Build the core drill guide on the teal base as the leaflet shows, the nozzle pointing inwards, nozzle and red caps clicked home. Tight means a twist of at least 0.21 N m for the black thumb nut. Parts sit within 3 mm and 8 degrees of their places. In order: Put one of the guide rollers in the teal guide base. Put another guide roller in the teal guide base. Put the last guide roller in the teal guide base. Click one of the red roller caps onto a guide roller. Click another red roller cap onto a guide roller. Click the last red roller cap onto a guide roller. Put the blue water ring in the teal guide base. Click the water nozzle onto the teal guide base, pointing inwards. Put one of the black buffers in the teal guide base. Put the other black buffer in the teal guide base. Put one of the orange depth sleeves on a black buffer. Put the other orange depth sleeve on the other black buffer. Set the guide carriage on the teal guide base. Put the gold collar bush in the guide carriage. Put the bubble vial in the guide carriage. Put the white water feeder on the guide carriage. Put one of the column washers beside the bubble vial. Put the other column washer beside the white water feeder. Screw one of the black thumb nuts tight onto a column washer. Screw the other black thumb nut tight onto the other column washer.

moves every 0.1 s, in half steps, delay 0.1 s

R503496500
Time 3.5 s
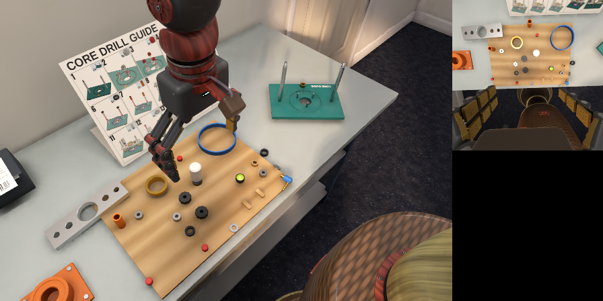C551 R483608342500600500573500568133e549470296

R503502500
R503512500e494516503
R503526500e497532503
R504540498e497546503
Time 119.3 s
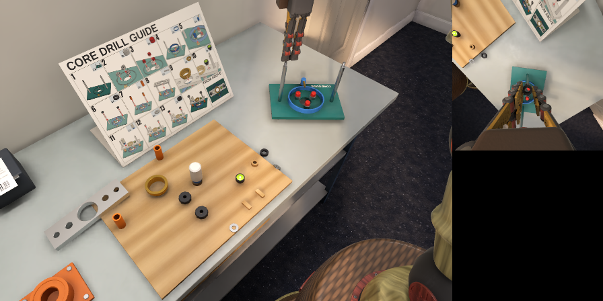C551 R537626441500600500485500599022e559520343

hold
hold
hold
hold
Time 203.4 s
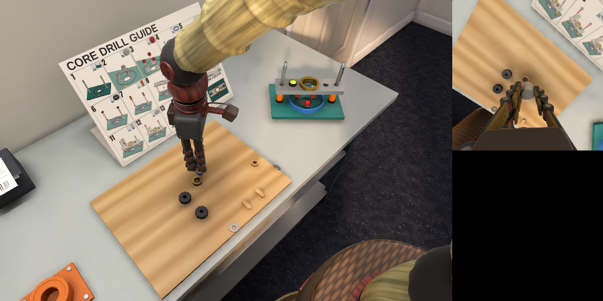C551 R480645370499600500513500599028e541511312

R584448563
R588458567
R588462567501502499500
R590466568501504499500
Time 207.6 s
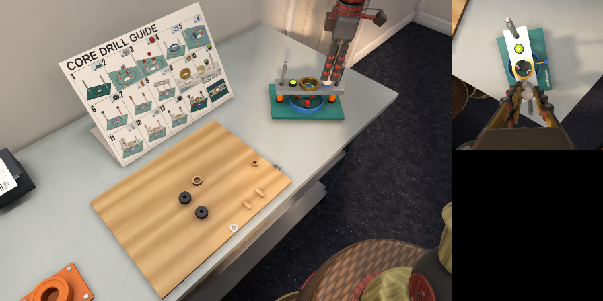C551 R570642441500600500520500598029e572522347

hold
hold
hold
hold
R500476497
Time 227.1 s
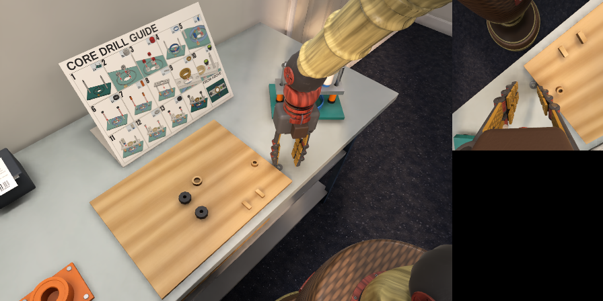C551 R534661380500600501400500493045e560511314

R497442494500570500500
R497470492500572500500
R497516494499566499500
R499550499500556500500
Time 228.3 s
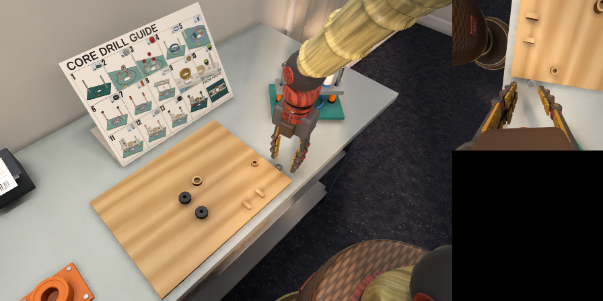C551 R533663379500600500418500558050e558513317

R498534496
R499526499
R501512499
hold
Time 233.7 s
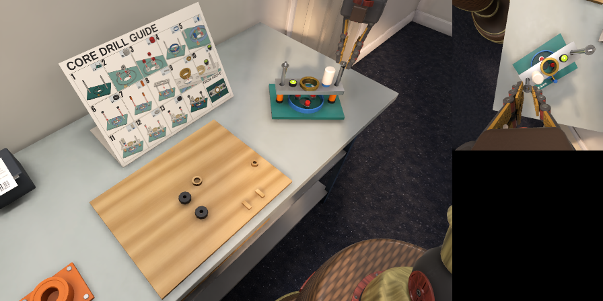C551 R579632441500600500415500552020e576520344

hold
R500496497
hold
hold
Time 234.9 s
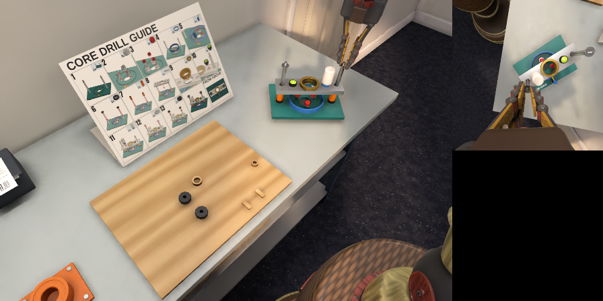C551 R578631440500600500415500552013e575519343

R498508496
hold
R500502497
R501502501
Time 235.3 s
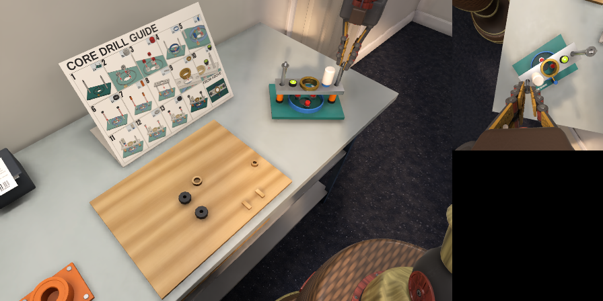C551 R578632440500600500415500552013e575519343

R503502503
hold
hold
R498502493
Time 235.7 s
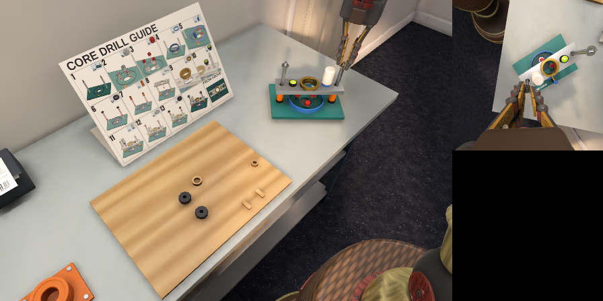C551 R578632441500600500415500552013e576520344

R495502487
hold
hold
R501502499
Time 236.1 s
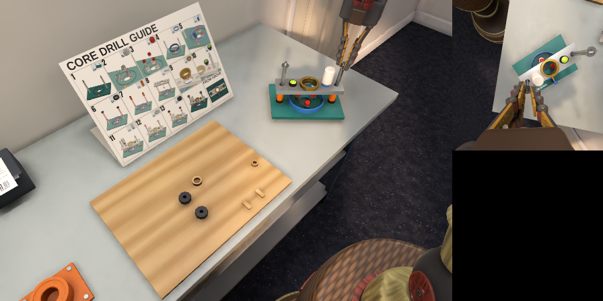C551 R578632440500600501415500552013e575519343

R503502503
hold
R503500503500500500519
R503494500
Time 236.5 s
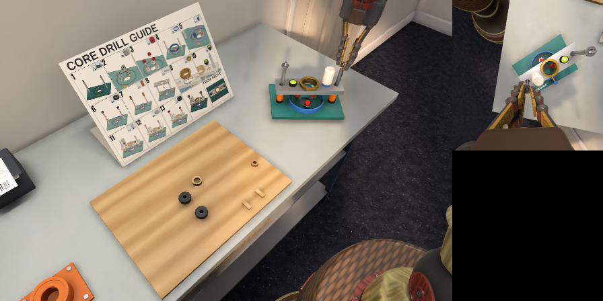C551 R578632441500600500415500552013e575520344

R500486497
R498480493
R497476492
hold
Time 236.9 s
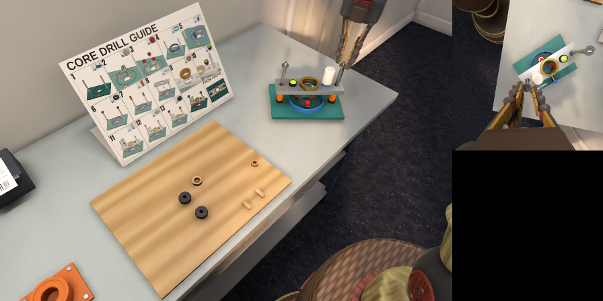C551 R578630441500600500415500552027e575519342

hold
hold
R500496497
hold
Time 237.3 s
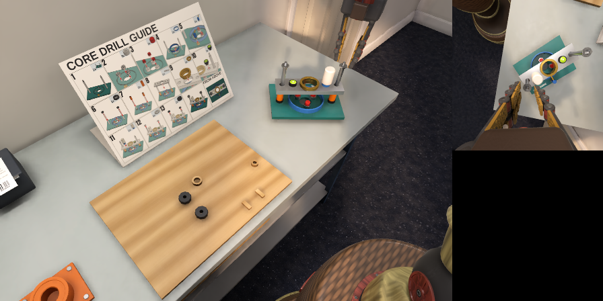C551 R578629440500600500415500552032e575519342

hold
hold
R500494497
hold
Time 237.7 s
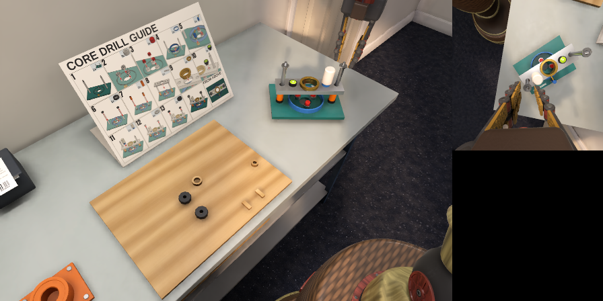C551 R578629440500600500415500552032e575518342

hold
hold
R498476496
R493456490500500500517
R471448467500498500500
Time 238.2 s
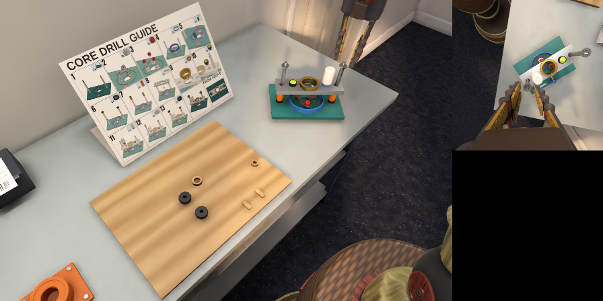C551 R578625440500600500415500552032e575517340

R446460441500496500500
R427476426
R420490422500498500500
R420502419499498501500
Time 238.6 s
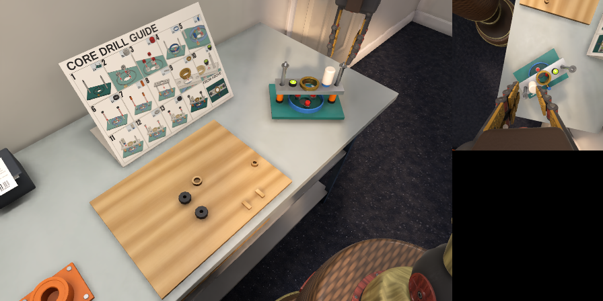C551 R566620429500600501414500551048e570510328

R421504420499496501500
R421508420499496501500
R421510420499494501500
R421512420499494501500
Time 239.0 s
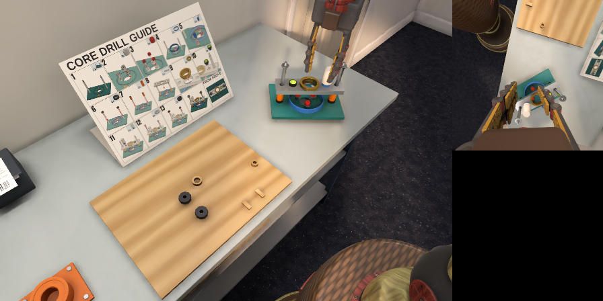C551 R548622410500600501412500548049e566506316

R420514422499494501500
R420518422499492501500
R420518422499492501500
R421520420499490501500
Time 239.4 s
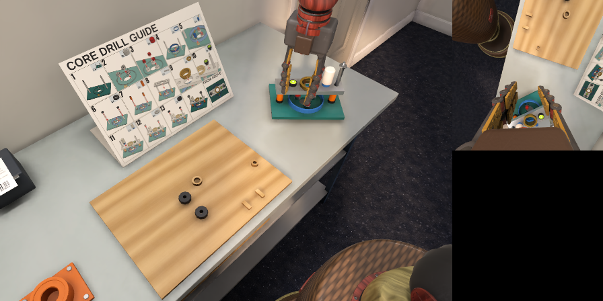C551 R531626395500600501410500543049e563504307

R423520422499490501500
R423522422499488501500
R423524424499488501500
R423528424499488501500
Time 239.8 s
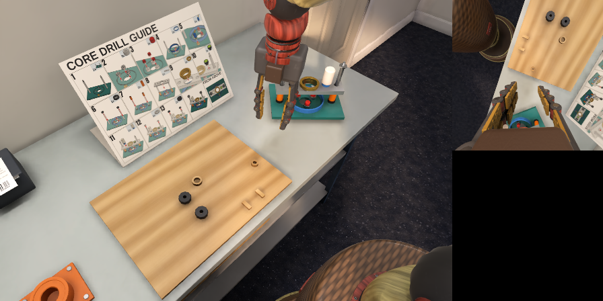C551 R517630380501600501407500537049e560504302

R423528424499488501500
R423528424499486501500
R424530426500486503500
R427536426497488503500
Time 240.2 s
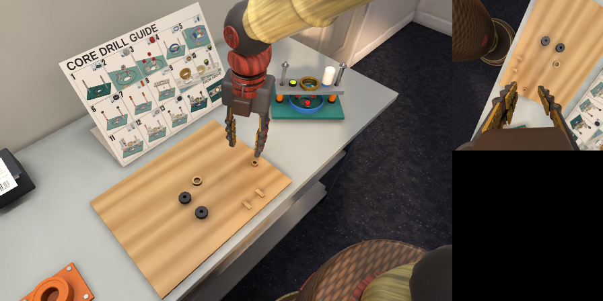C551 R501636365501600501404501529049e555505299

R427538426497488503500
R426542430499486501500
R430548434500484503500
R443554444497486503500
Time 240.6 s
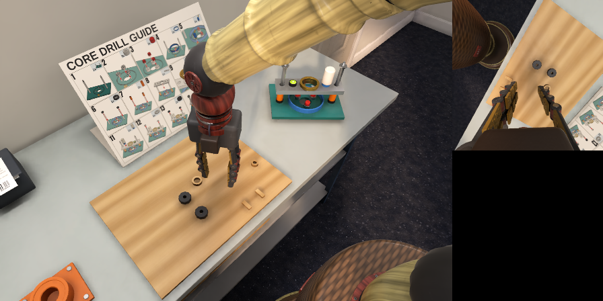C551 R486645350501600501402501520049e547507299

R459556459497488503500
R478550479
R493540493500496503500
R500520500
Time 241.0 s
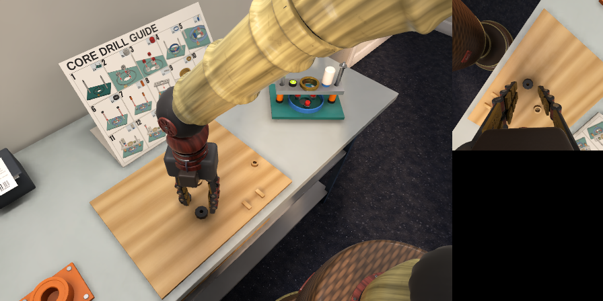C551 R478657342501600501401501513049e539511302

R503506500
hold
hold
hold
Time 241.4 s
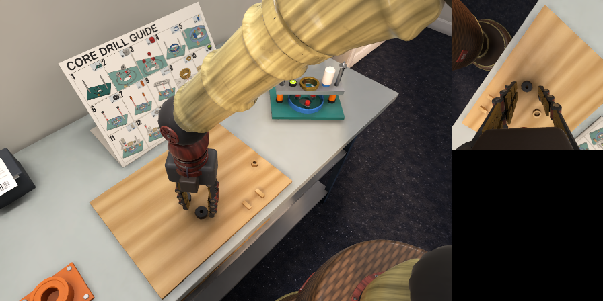C551 R478658342500600501401500512049e539512302

hold
R503498503
R504498504
R504498504
hold
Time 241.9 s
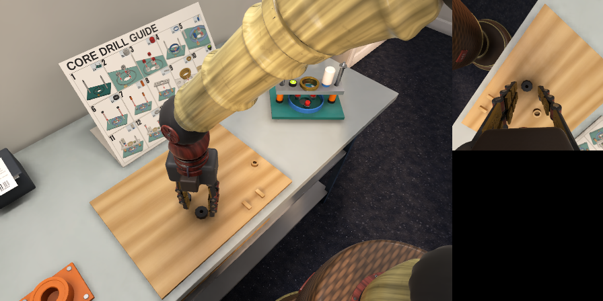C551 R478658343500600501401500512049e539512303

hold
hold
R504510498
R506522497
R506530497
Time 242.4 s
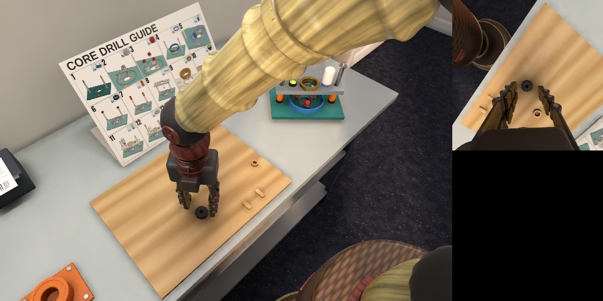C551 R479662343500600501401500512049e537513304

R503526500
R503522500
R503516500499500501500
R503508500
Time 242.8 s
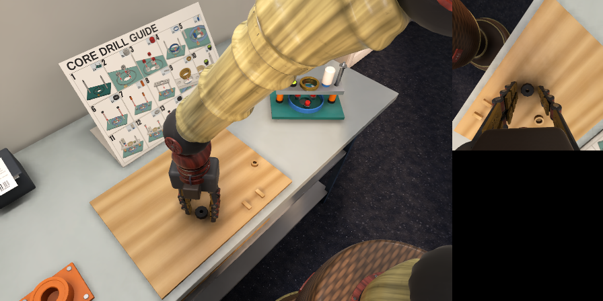C551 R479666343500600500401500512049e534515306

R503500500500500500500
hold
R503496500500500500472
R503498500
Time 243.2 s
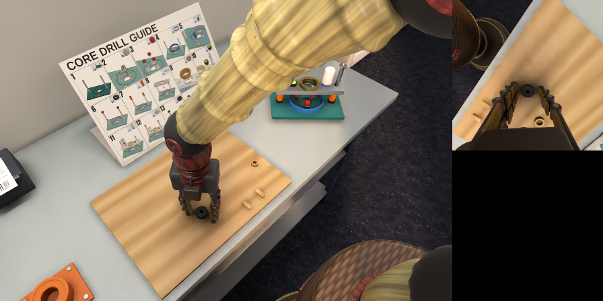C551 R479667343500600500401500512049e534515306

hold
hold
hold
hold
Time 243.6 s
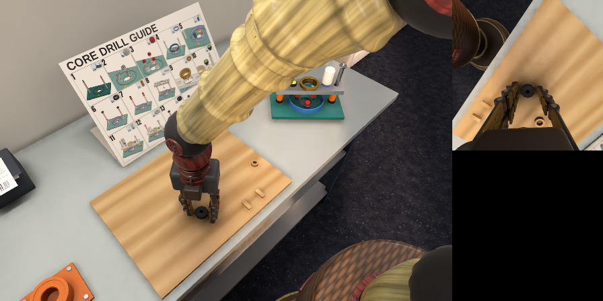C551 R479667343500600500401500512036e534515306

hold
hold
hold
hold
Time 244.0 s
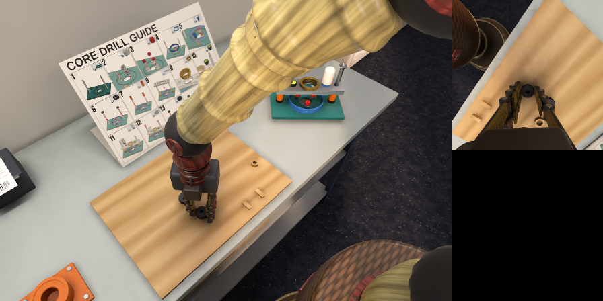C551 R479667343500600500401500512030e534515306

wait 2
R503474503
R506452505
R519430526500504500500
R534426549
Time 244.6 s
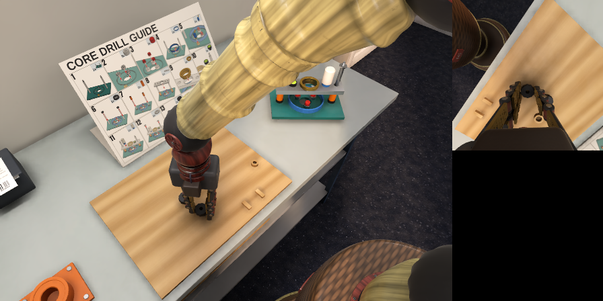C551 R480659345500600500401500513030e539512304

R543426571500504500500
R549434579500504500500
R552440585501506499500
R556444586
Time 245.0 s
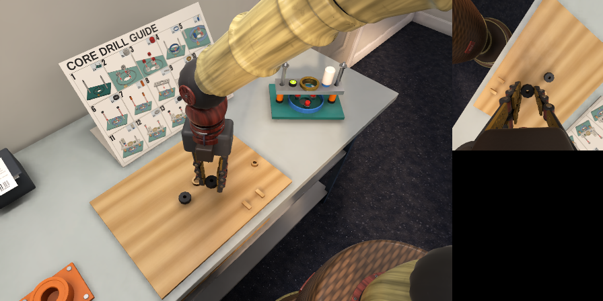C551 R488647358499600500401499516030e548508304

R556446589500504497500
R558448590501504499500
R558452590501504499500
R558454590
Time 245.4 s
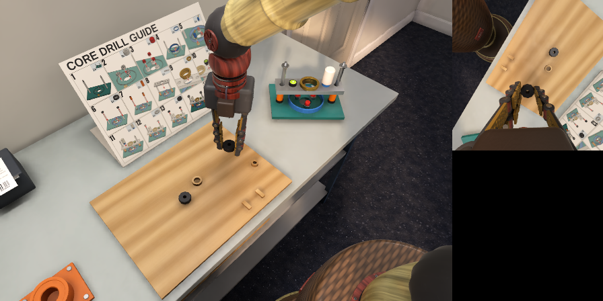C551 R500635379499600500402499519030e553507308

R559456592501502499500
R558458593
R558462593
R558462593
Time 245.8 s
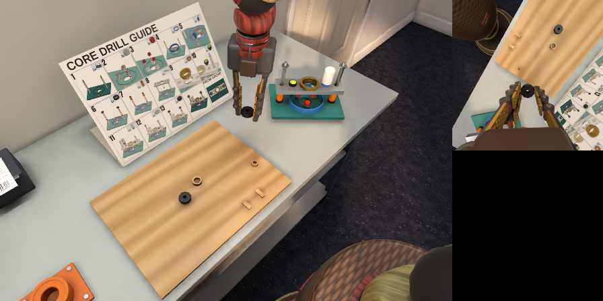C551 R511627398499600500402499520030e555508315

R559464592
R559466594
R559470594501498499500
R559474594501496499500
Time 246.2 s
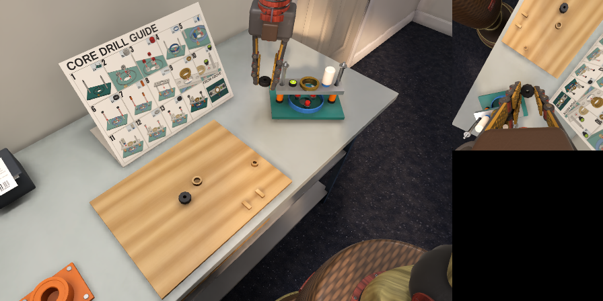C551 R522621415499600499402499520030e557511326

R559478594
R557486592
R549506579
R540526562501504499500
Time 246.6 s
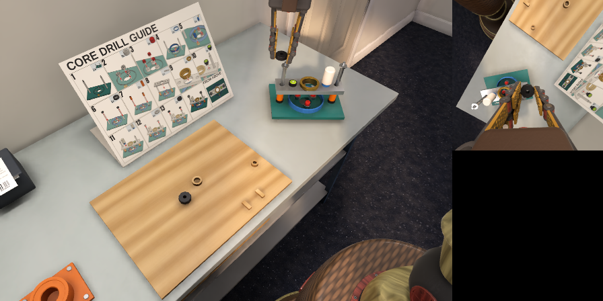C551 R535619437499600499402500518030e559517339

R522536535
R506532511503504500500
R498518496
hold
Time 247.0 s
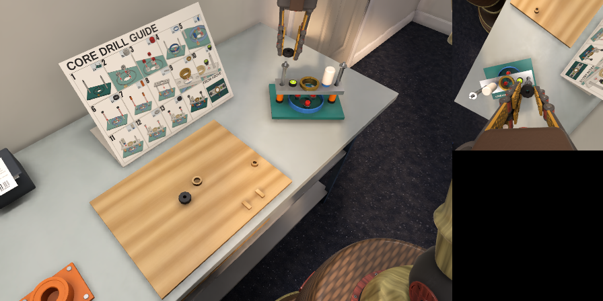C551 R538626442500600499402500521030e559521344

R498496496
hold
hold
hold
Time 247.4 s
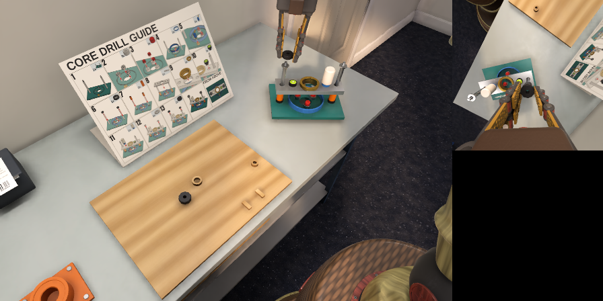C551 R537626442500600500402500521030e559521344

R498496496
R498496493
hold
hold
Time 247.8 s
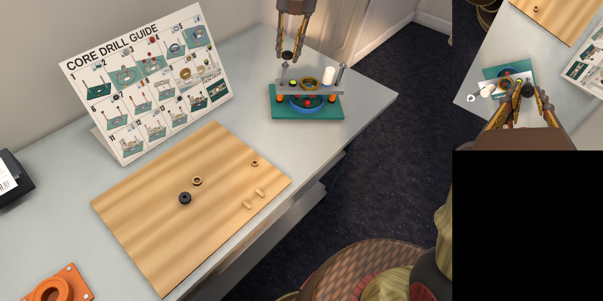C551 R537626441500600500402500521030e559520343

hold
R497504497
R497510497501500499500
R497514497
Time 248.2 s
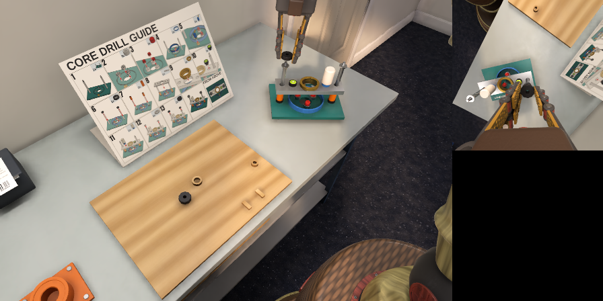C551 R537628441500600500402500520030e559521344

R498512496
R500510497
R500510497
hold
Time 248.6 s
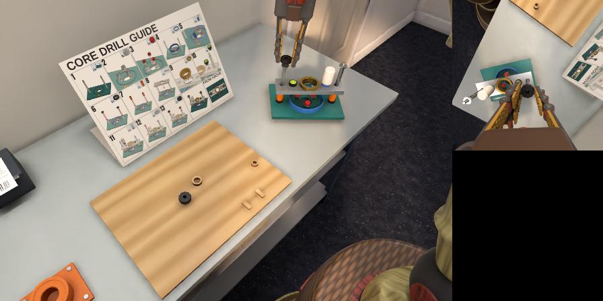C551 R537630441500600500402500521030e559522345

hold
R498500496501544501500
R498500496501588501500
R498500496501612501500
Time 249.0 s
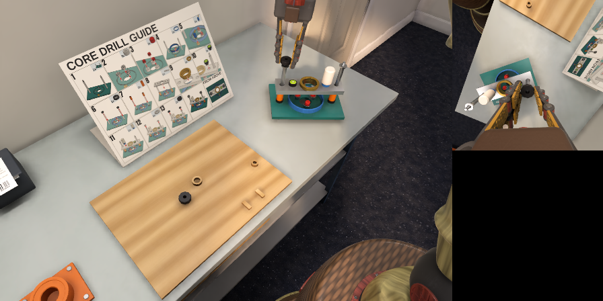C551 R537630441500600501417500556030e559521344

R498500496500614503500
R498500496500614503500
R498500496501614501500
R498500496501614501500
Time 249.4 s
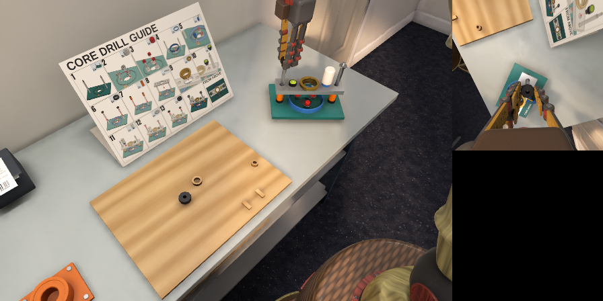C551 R537630441501600501483499599030e559522344

R498500496501614501500
R498500496501614501500
R498500496501614501500
R498500496501614501500
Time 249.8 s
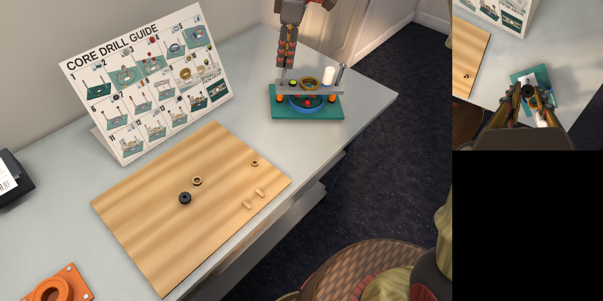C551 R537630441501600500559499581030e558522345

R498500496501614501500
R497498497501614501500
R497498497501614501500
R497498497501614501500
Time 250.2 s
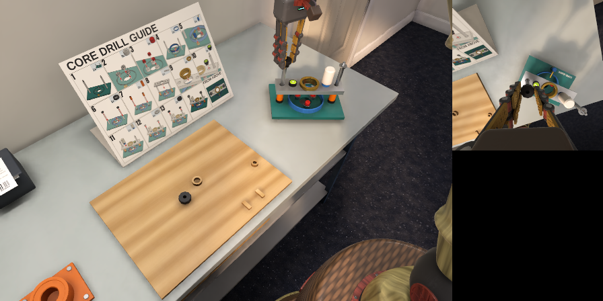C551 R537630441501600500597499523030e558522345

R497498497501614501500
R497498497501614501500
R497498497503614503500
R497498497503614503500
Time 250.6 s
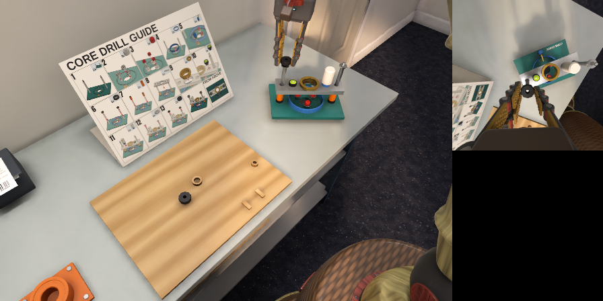C551 R537630441500600500584500446030e559522345

R497498497501614501500
R497498497501614501500
R497498497501614501500
R497498497501614501500
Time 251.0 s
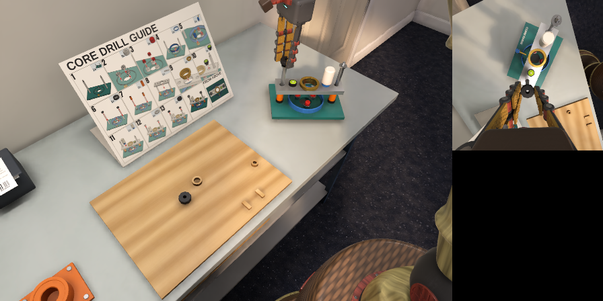C551 R537630441500600500510500400030e559522345

R497498497501614501500
R497498497501614501500
R498498496503614500500
R498498496503614500500
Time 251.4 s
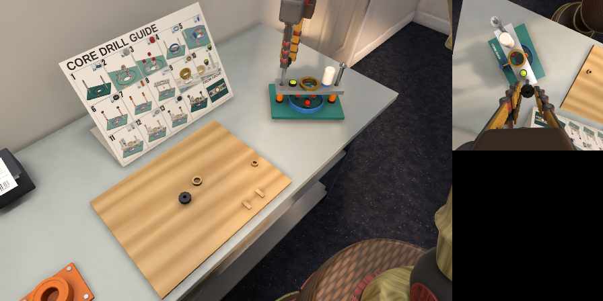C551 R537630441501600500435500424030e559522345

R498498496501608501500
R498498496501570501500
hold
R498498496500506500500
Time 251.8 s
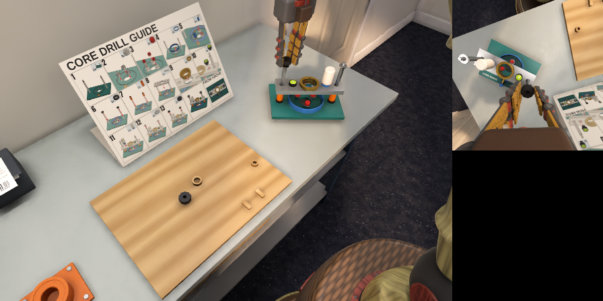C551 R537630441500600501410500456030e559522344

hold
hold
R498498496500500500513
hold
hold
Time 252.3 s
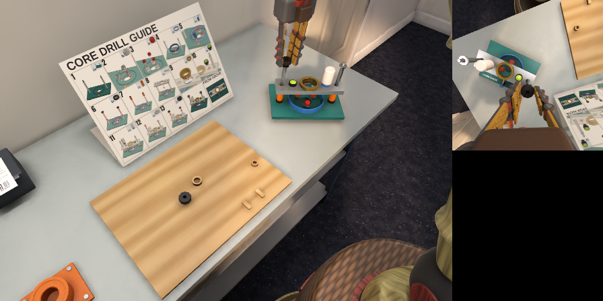C551 R537631441500600501410500456032e559522344

hold
R500496497
hold
hold
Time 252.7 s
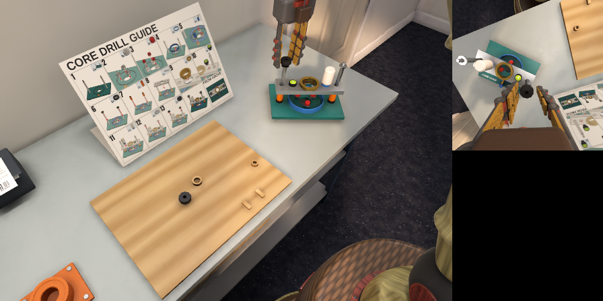C551 R537631441500600500410500456043e559522344

R501494499
R501492499500492500500
R500494497500454500500
R500496497500412500500
